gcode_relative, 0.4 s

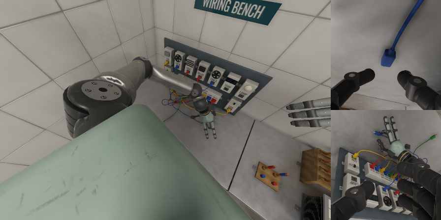R 503 -73 1298, 5 44 -89, -87 46 18, 27, tips 0 -23 145, 23 21 146, 0 21 146, -23 21 146. L 543 108 896, 32 -41 -85, 77 64 -2, 27, tips 0 24 145, 23 -101 130, 0 -21 147, -23 -103 129. Base. Camera 100 54 1573, 35 42 -84, 77 -64 0

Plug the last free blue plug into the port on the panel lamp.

T1 G91 G1 X0.0 Y0.0 Z0.0 A0.0 B0.0 C0.0 S26.7
T2 G91 G1 X3.7 Y0.3 Z-5.7 A0.2 B0.8 C-15.8 S27.0
